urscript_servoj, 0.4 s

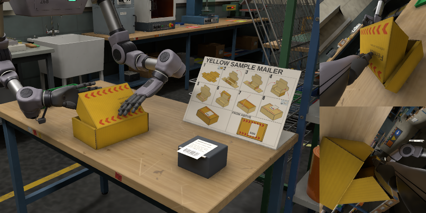R joints -30 -4 93 -76 55 -28, 343 -70 938, 97 25 -7, -25 97 3, 30, tips 56 104 74, 30 143 97, 5 154 102, -20 144 98, -44 122 85. L joints 18 5 73 -138 98 72, 455 110 890, 8 -3 -100, 31 95 -1, 29, tips 54 -104 74, 30 -143 96, 5 -153 102, -20 -144 98, -44 -122 86. Torso joints 567. Base. Camera 1326 -710 1342, -65 68 -33, 72 70 0
servoj([-0.5292, -0.0618, 1.6289, -1.3211, 0.9674, -0.4904]) # right
rq_move(176) # right
set_thumb([0.056, 0.104, 0.074]) # right
set_index([0.030, 0.143, 0.097]) # right
set_middle([0.005, 0.154, 0.102]) # right
set_ring([-0.020, 0.144, 0.098]) # right
set_little([-0.044, 0.122, 0.085]) # right
servoj([0.3156, 0.0826, 1.2699, -2.4158, 1.7181, 1.2618]) # left
rq_move(179) # left
set_thumb([0.054, -0.104, 0.074]) # left
set_index([0.030, -0.143, 0.096]) # left
set_middle([0.005, -0.153, 0.102]) # left
set_ring([-0.020, -0.144, 0.098]) # left
set_little([-0.044, -0.122, 0.086]) # left
set_torso([0.567])
set_base([0.000, 0.000, 0.0000])

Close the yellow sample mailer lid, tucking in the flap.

servoj([-0.5329, -0.0730, 1.5924, -1.2673, 0.9883, -0.6200]) # right
rq_move(180) # right
set_index([0.029, 0.141, 0.100]) # right
set_middle([0.005, 0.153, 0.102]) # right
set_ring([-0.020, 0.145, 0.098]) # right
set_little([-0.044, 0.121, 0.086]) # right
servoj([0.2768, 0.0827, 1.3331, -2.4235, 1.7283, 1.2872]) # left
rq_move(177) # left
set_thumb([0.058, -0.103, 0.074]) # left
set_index([0.030, -0.142, 0.098]) # left
set_little([-0.044, -0.122, 0.085]) # left
